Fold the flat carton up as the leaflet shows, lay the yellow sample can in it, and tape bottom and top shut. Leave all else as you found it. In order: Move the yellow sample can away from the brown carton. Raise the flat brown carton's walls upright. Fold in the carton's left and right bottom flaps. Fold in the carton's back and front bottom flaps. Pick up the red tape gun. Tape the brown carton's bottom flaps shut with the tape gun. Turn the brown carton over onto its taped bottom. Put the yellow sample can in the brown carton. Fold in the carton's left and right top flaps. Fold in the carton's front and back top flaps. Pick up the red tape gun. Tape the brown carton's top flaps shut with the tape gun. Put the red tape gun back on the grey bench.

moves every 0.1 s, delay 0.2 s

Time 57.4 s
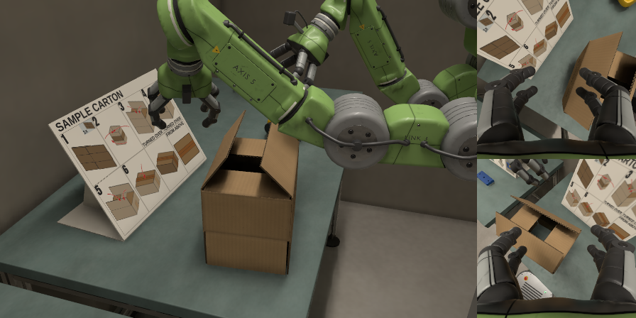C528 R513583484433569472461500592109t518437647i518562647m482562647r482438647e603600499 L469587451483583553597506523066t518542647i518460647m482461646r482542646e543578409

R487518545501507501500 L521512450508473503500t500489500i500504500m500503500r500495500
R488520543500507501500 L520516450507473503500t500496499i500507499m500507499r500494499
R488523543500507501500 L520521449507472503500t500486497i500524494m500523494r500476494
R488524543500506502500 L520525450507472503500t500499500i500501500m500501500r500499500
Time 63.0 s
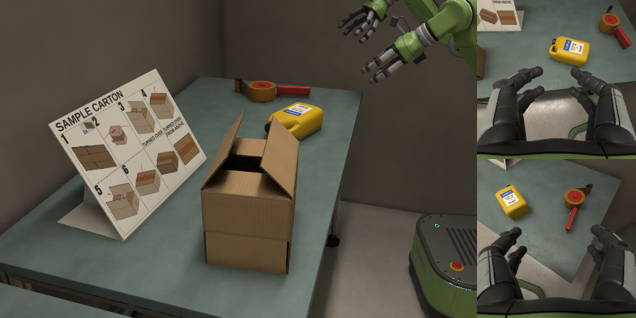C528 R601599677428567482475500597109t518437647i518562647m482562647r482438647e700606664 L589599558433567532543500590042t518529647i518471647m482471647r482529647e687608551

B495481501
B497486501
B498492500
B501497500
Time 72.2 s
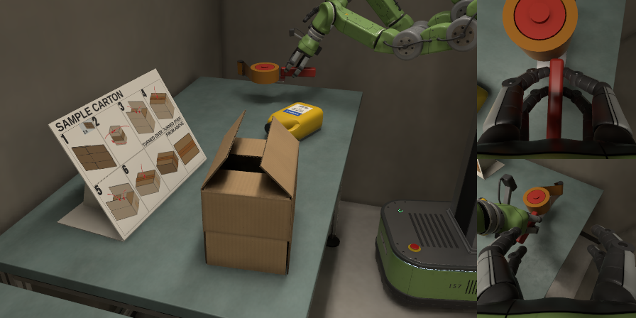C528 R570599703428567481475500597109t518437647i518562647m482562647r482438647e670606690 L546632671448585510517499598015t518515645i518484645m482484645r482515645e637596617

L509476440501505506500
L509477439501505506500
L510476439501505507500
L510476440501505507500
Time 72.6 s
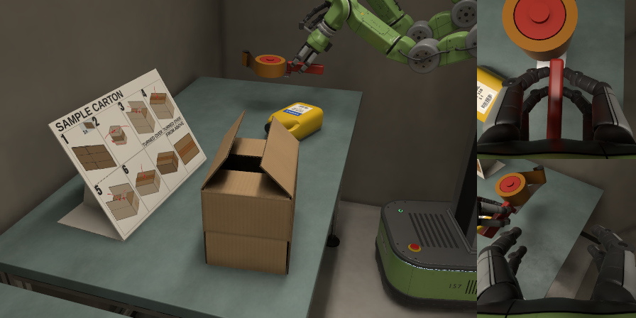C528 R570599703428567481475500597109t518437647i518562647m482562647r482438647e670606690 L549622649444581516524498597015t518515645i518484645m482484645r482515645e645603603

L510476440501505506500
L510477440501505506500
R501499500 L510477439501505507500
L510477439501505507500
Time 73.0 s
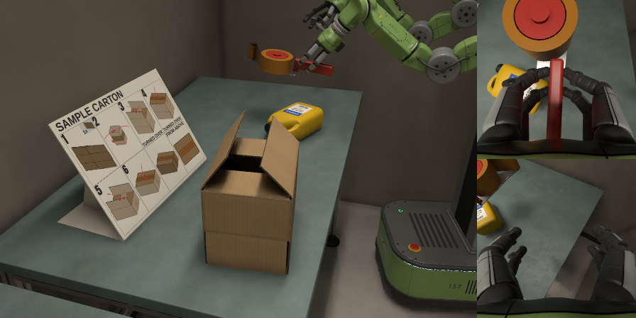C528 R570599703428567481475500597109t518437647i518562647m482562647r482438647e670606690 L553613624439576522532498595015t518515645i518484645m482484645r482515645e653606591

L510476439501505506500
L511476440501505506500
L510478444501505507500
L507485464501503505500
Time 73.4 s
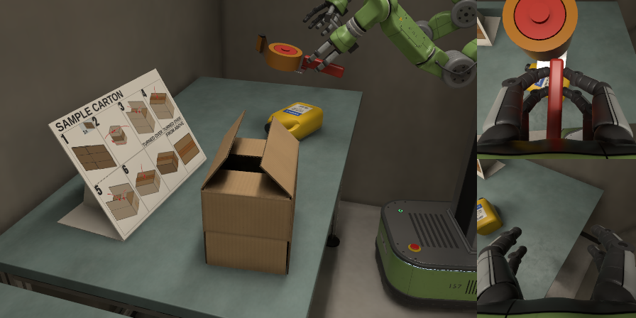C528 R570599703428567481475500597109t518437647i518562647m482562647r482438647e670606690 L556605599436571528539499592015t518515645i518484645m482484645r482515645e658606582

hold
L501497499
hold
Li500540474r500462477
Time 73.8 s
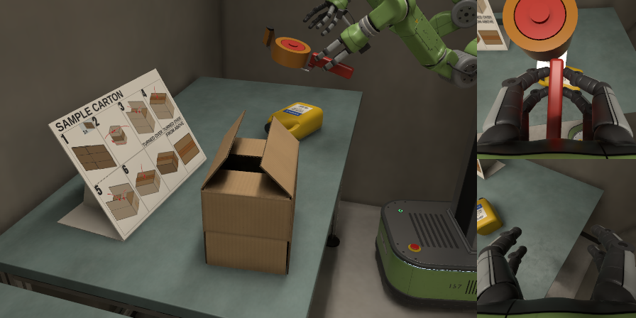C528 R570599703428567482475500597109t518437647i518562647m482562647r482438647e670606690 L559599583434568532543499590015t518515645i518484645m482484645r482515645e659604577

L502497500500500502500
R502499500
R502499501
hold
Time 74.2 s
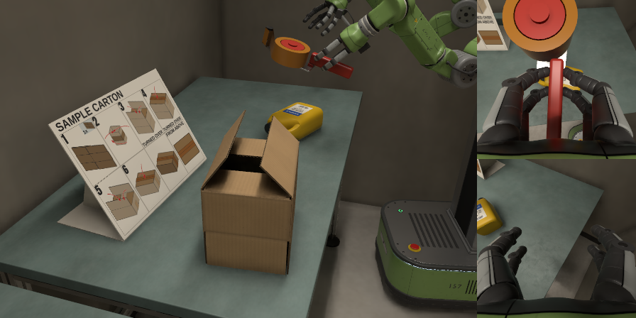C528 R570599703428567481475500597109t518437647i518562647m482562647r482438647e670606690 L559599584434568532543500590015t518515645i518484645m482484645r482515645e659604577

L501498500501500502500
hold
hold
B498501500
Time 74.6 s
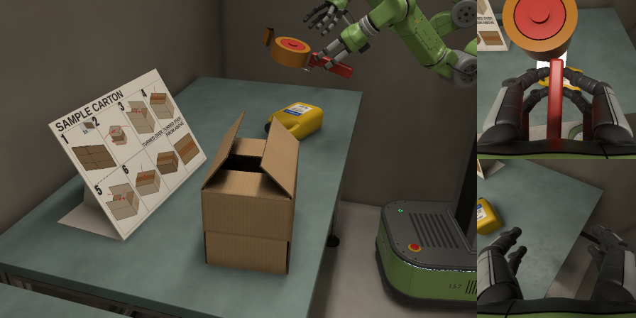C528 R570599704428567481475500597109t518437647i518562647m482562647r482438647e670606690 L558599584433567532543500590015t518515645i518484645m482484645r482515645e659605577

B490503500
B478505500
B466508500
B456510500
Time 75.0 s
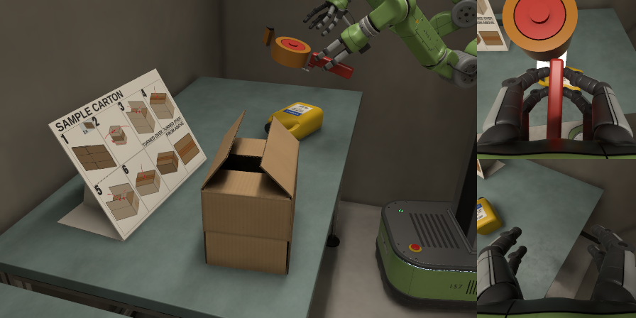C528 R571600703428567481475500597109t518437647i518562647m482562647r482438647e671606689 L559599583433567532543500590015t518515645i518484645m482484645r482515645e661605577

B447513499
B441514499
B437515499
B436515500
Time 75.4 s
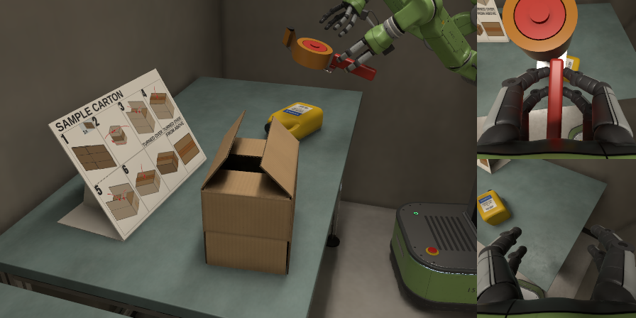C528 R589599697428567482475500597109t518437647i518562647m482562647r482438647e689606683 L577599577433567532543500590015t518515645i518484645m482484645r482515645e678605571

B436516500
B438515500
B442514499
B450512499
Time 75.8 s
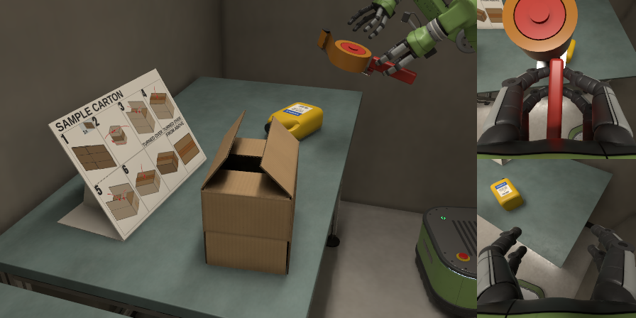C528 R615599688428567482475500597109t518437647i518562647m482562647r482438647e714606675 L603599568433567532543500590015t518515645i518484645m482484645r482515645e704605562

B458510500
B469507500
B480504500
B492502500
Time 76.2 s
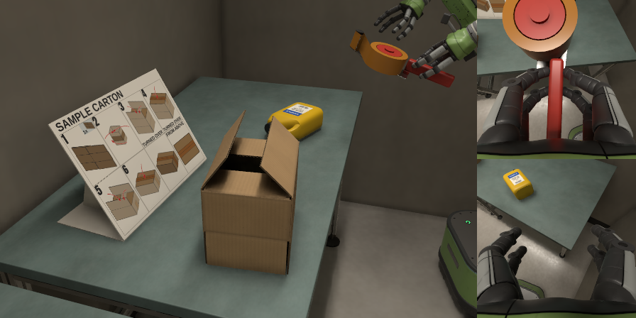C528 R637599681428567482475500597109t518437647i518562647m482562647r482438647e736606667 L625598561433567533544500590015t518515645i518484645m482484645r482515645e725605555

B499503500
B503508499
B503514499
B504520499
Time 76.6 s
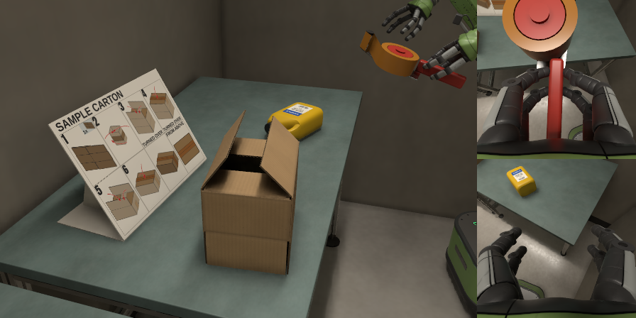C528 R642599679428567482475500597109t518437647i518562647m482562647r482438647e741606665 L630599559433567533544500590015t518515645i518484645m482484645r482515645e730605553

B504525499
B505531499
B506536498
B508541498
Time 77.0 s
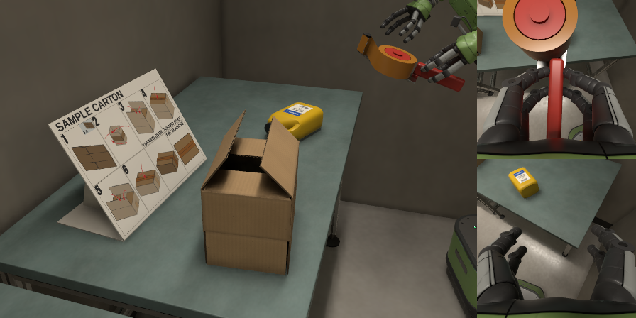C528 R639599672428567482476500597109t518437647i518562647m482562647r482438647e739606658 L627599552433567533544500590015t518515645i518484645m482484645r482515645e728605545

B509545498
B510549497
B510554497
B511558497
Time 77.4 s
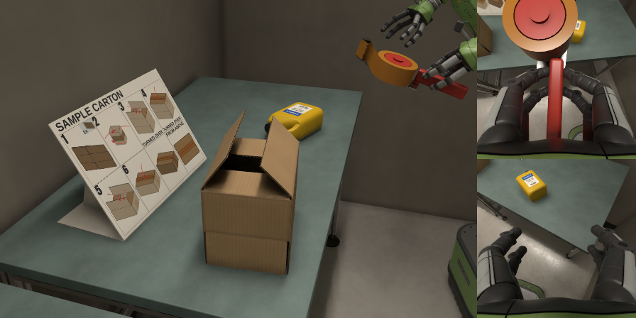C528 R635599657428567482476500597109t518437647i518562647m482562647r482438647e734606641 L622599537433567533544500590015t518515645i518484645m482484645r482515645e722605529

B511561497
B512564497
B513566497
B514569496
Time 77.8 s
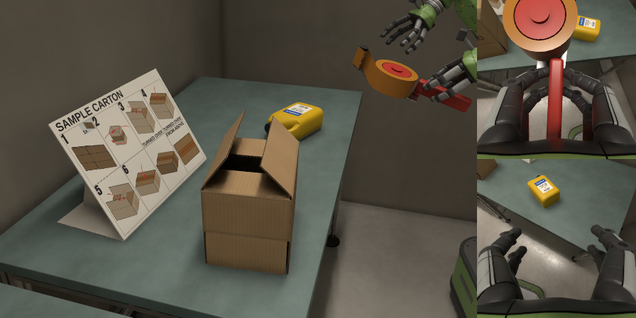C528 R629599634428567483477500597109t518437647i518562647m482562647r482438647e728606618 L614599515434567534545500589015t518515645i518484645m482484645r482515645e715605506

L501499499 B513570496
B513571497
Li500541473m500541473r500463478 B513572497
B514573496
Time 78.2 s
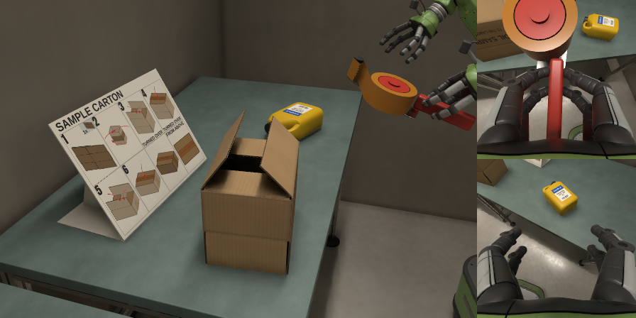C528 R620599608428567484478500598109t518437647i518562647m482562647r482438647e719606591 L604599488434567534546500589015t518515645i518484645m482484645r482515645e705605479

B514572496
B514571496
B513571497
B513568497
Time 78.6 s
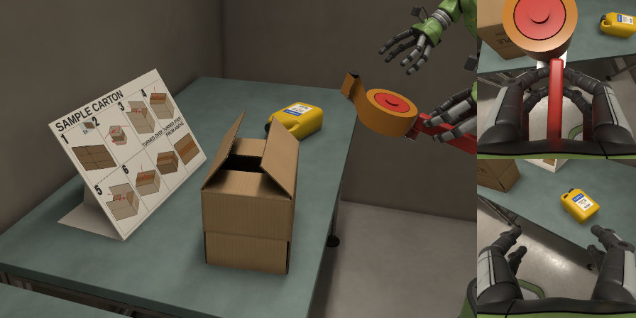C528 R612599579427567485479500598109t518437647i518562647m482562647r482438647e710606562 L595599460434567535547500588015t518515645i518484645m482484645r482515645e695605450

B513567497
B512564496
B511561497
B511557497
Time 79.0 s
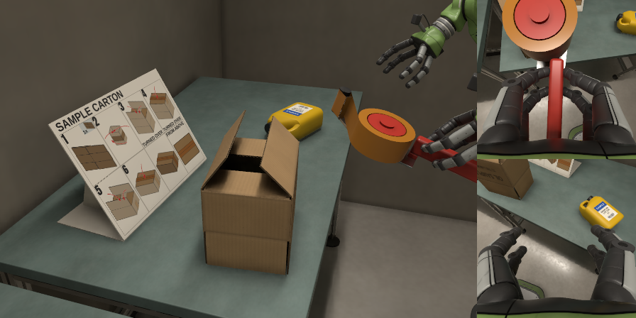C528 R603599552427567485480500598109t518437647i518562647m482562647r482438647e701606534 L585599433435567536548500588015t518515645i518484645m482484645r482515645e685605422

B510553497
B509549497
B508545498
B508541498
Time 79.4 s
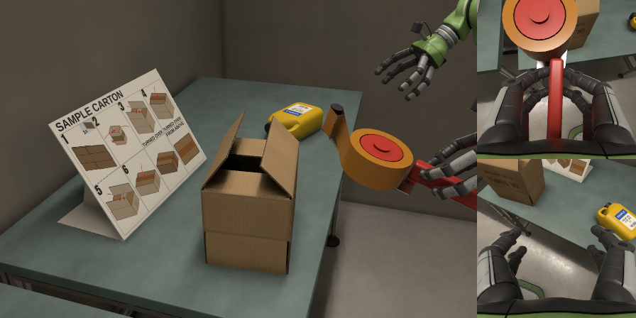C528 R595599530427567486481500598109t518437647i518562647m482562647r482438647e694606510 L576599410435567537549499587015t518515645i518484645m482484645r482515645e676605399

B507536498
B506530499
B504525499
B504519499
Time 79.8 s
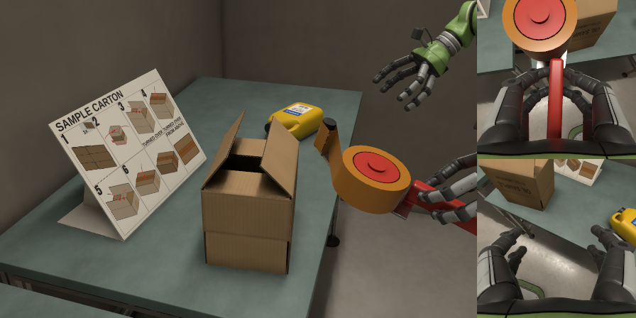C528 R589599513427567487482500598109t518437647i518562647m482562647r482438647e688606493 L570599394435567537549500587015t518515645i518484645m482484645r482515645e670605382

B503513499
B502508500
B501503500
B507499500
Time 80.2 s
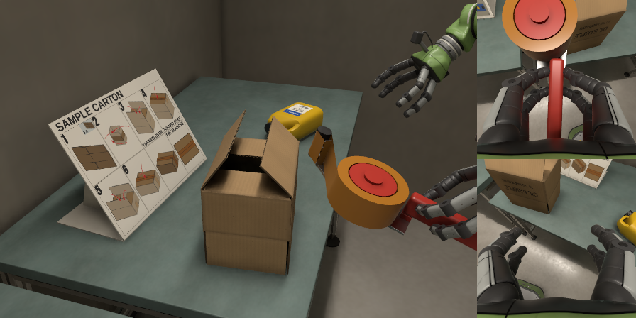C528 R587599506427567487482500598109t518437647i518562647m482562647r482438647e685606485 L566599387436567537550499587015t518515645i518484645m482484645r482515645e667605374

B516497500
B526495500
B534494500
B542492500
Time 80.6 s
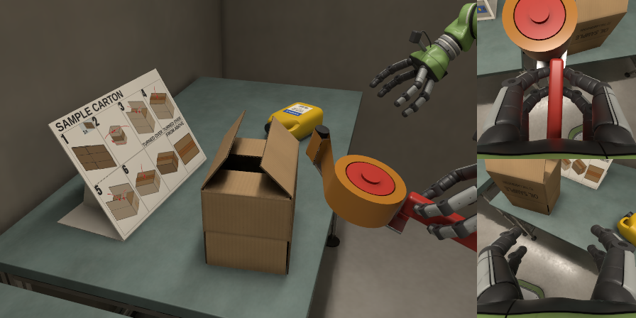C528 R585598506427567487482500598109t518437647i518562647m482562647r482438647e682606486 L565598387435566537550500587015t518515645i518484645m482484645r482515645e664605374

B549491499
B554490499
B557490500
B558490500
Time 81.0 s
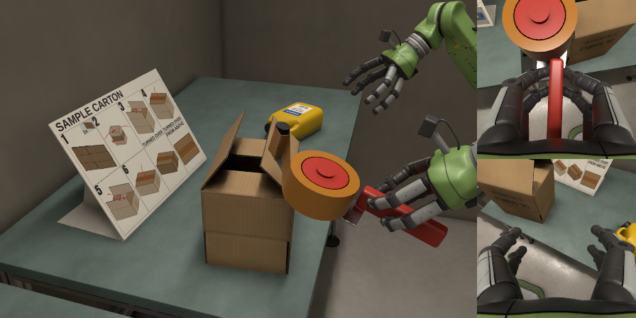C528 R567599512427567487482500598109t518437647i518562647m482562647r482438647e665606492 L547599393436567537550500587015t518515645i518484645m482484645r482515645e647605380

B558490500
B557490499
B554491500
B550491500
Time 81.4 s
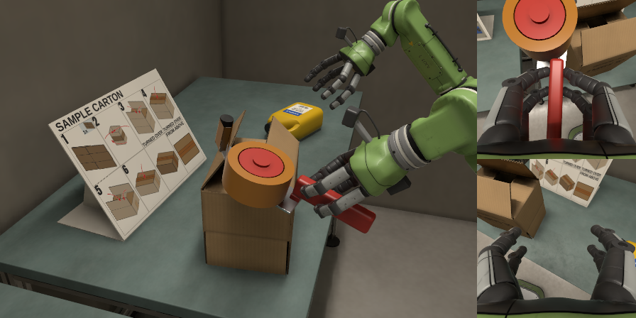C528 R544599521427567487482500598109t518437647i518562647m482562647r482438647e642606500 L523599402436567537550500587015t518515645i518484645m482484645r482515645e624605388

B543492500
B536494499
B527496500
B518497500
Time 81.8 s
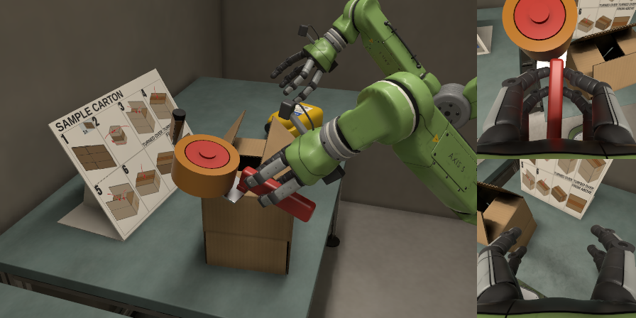C528 R523600528427567487482500598109t518437647i518562647m482562647r482438647e622606507 L503599409436567537550500587015t518515645i518484645m482484645r482515645e604605396

B508498500
hold
hold
Li500541472r500463479
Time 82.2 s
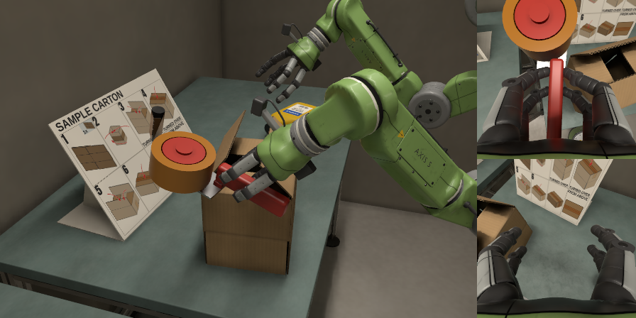C528 R515599531427567487482500598109t518437647i518562647m482562647r482438647e614606510 L495599412436567537550500587015t518515645i518484645m482484645r482515645e596605399

hold
hold
hold
hold
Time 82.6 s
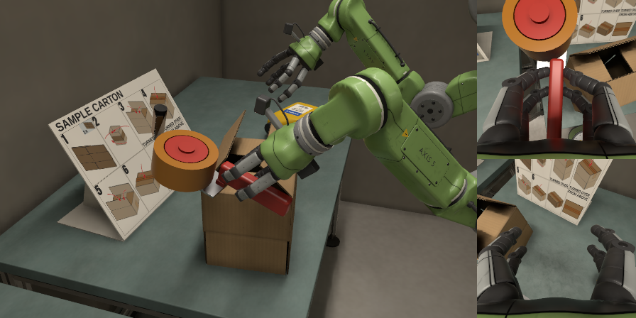C528 R516599531427567487482500598109t518437647i518562647m482562647r482438647e614606510 L496599412436567537550500587015t518515645i518484645m482484645r482515645e596605399

hold
hold
hold
R503494485498491504500 L499489496493506509500
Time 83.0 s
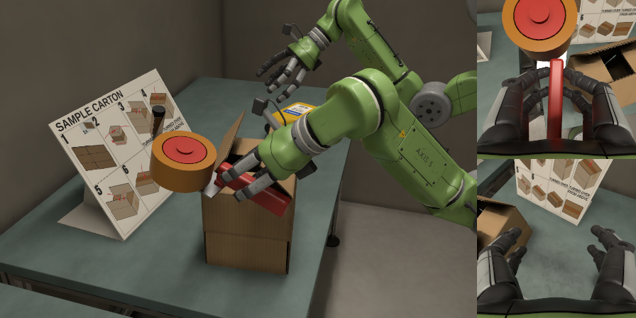C528 R516599531427567487482500598109t518437647i518562647m482562647r482438647e614606510 L495599412436567537550500587015t518515645i518484645m482484645r482515645e596605399

R506489470495482509500 L497480492486511517500
R508486464494478511500 L496474490483513521500
R508486464493477511500 L496475490482513521500
R507486464493477511500 L496475490482513521500
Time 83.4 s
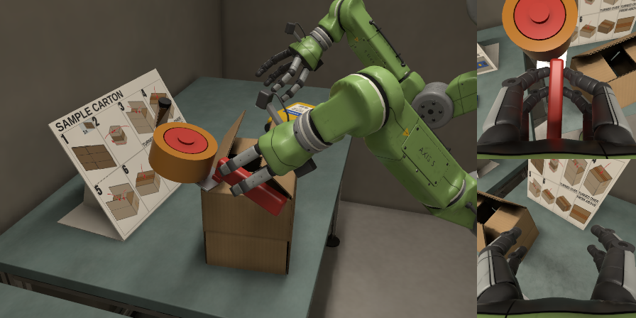C528 R517597525425562476470501595109t518437647i518562647m482562647r482438647e616606509 L494595410431563536556514582015t518515645i518484645m482484645r482515645e595605398

R506487463493477511500 L496476490483514521500
R506486463494477511500 L495476490483514521500
R506487466494478510500 L495476489483513520500
R504491478496486506500 L496476489483513521500
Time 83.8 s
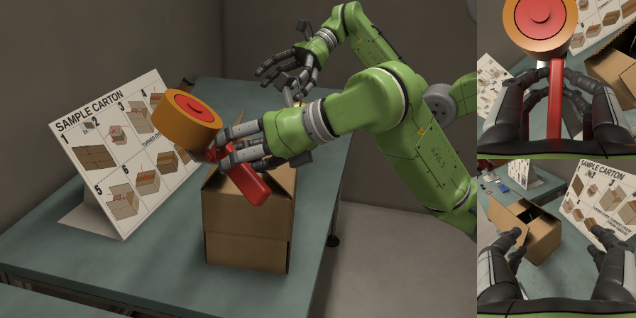C528 R519591508429547447441502581109t518437647i518562647m482562647r482438647e617607509 L492585406422551536561551561015t518515645i518484645m482484645r482515645e594607397

R502496492498494503500 L496476490483513521500
L496476490483513520500
L496475489483513520500
L496476489483514520500
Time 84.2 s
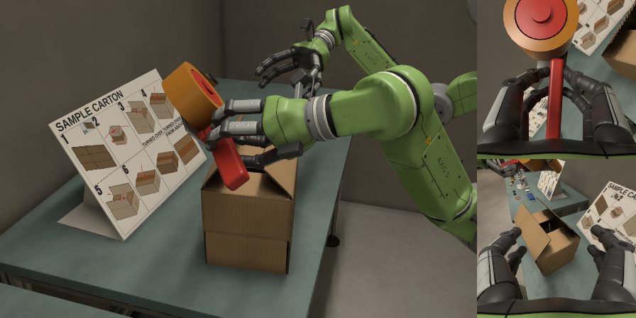C528 R521587498438538431426500567109t518437647i518562647m482562647r482438647e615607510 L489575402416537541551580533015t518516645i518485645m482484645r482515645e591608393

L495476489483514520500
L495476489483513520500
L495476489484513520500
R502499500 L495476489484513520500
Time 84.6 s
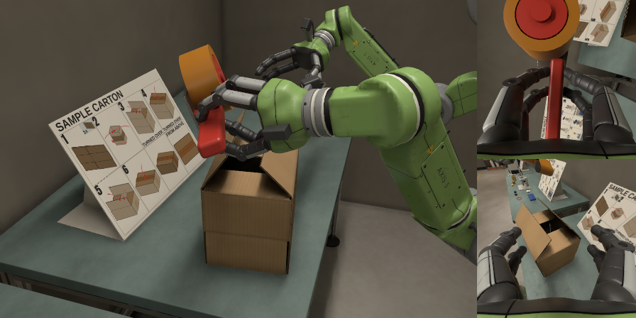C528 R521587499438537431425500567109t518437647i518562647m482562647r482438647e615607510 L486565398417525550529596500015t518516645i518485645m482484645r482515645e585607388

L495476490485512519500
L498484494491508512500
hold
hold
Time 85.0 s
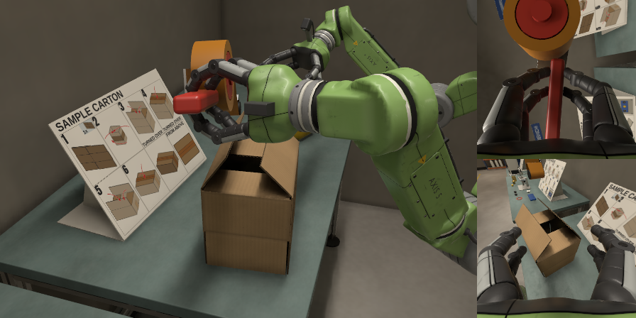C528 R521587498438537431425500567109t518437647i518562647m482562647r482438647e615607510 L484555393422515560498596474015t518516645i518485645m482484645r482515645e578603381

hold
hold
hold
R501500501 L502499502501500499500
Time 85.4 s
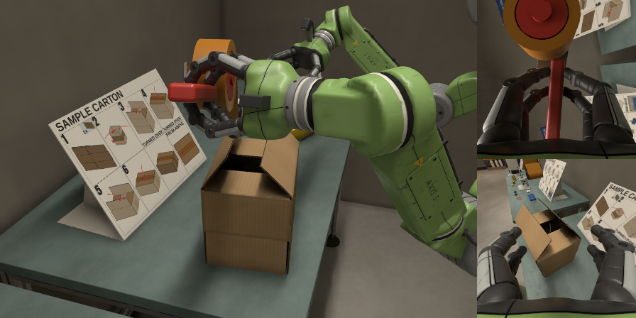C528 R521587498438537431425500567109t518437647i518562647m482562647r482438647e615607510 L483554393423514562494595471015t518516645i518485645m482484645r482515645e577602379

L502499503
hold
hold
hold
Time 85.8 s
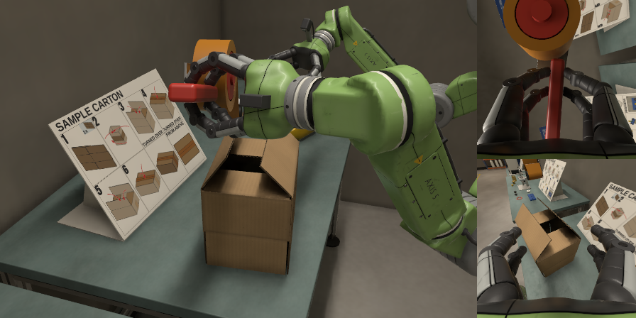C528 R521587498438537431425500567109t518437647i518562647m482562647r482438647e615607510 L483554393423515562495595471015t518516645i518485645m482484645r482515645e577602380

R494501479500502500500
R486502457499503500500 Li499539473m499541474r499464480
R482501447499503501500
R482501447499504501500
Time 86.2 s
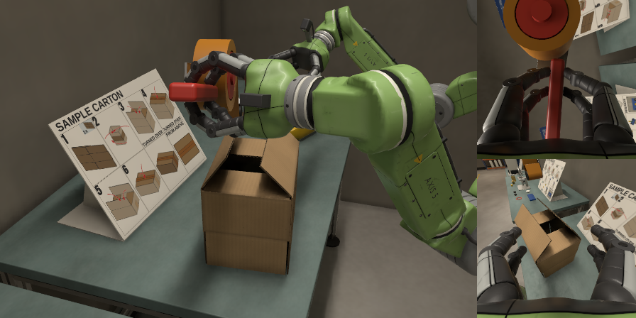C528 R519588496438537431426500567109t518437647i518562647m482562647r482438647e615607509 L483554394423515562495595470015t518516645i518485645m482484645r482515645e577602380

R483502447499504501500e497508487 Le500499500
R484501448499504502500
R483501448499504502500
R483501449499504501500 Lt501471483i499539473m499541473
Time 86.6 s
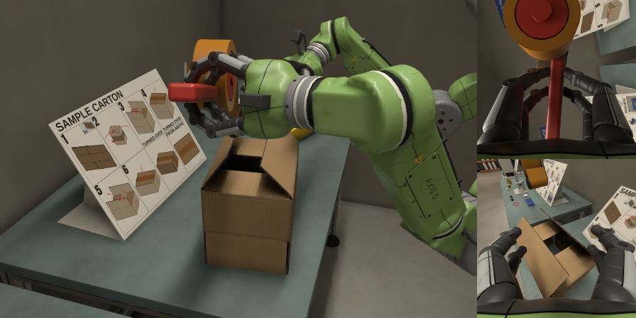C528 R511589473434537434429500571109t518437647i518562647m482562647r482438647e615609503 L483554393423515562495595471015t518516645i518485645m482484646r482515645e577602380

R485503453499503501500
R488506460498503502500 L502498504
R492511471497502504500 L505493521496500501500
R496515483497502505500 L508487541490500502500
